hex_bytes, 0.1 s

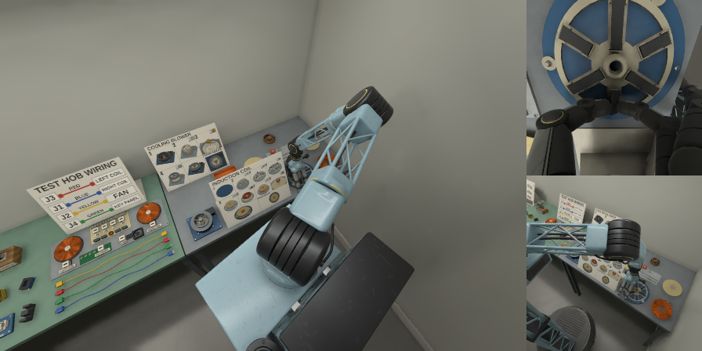R 188 1104 769, 1 100 -3, 48 -4 -87, 7, tips 0 -17 157, 30 113 166, 0 14 160, -30 114 165. Base. Camera 1133, 0 82 57, 100 0 0

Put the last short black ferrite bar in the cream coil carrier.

7F480280B800800800F9E800800800800800800800800800800800800800800800
